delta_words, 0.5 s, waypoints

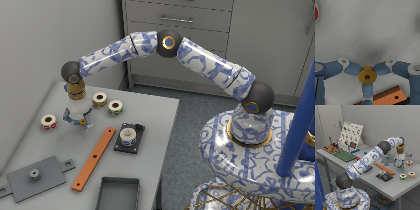R -287 1128 979, 0 100 -1, 99 0 10, 23, tips 0 -19 131, 16 10 132, -17 11 132. Base. Camera 1152, -1 73 69, 100 1 0

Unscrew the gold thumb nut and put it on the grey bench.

R down 26 near 1 tipleft 1 close 14t500503498i494497497m505497497 B500500500
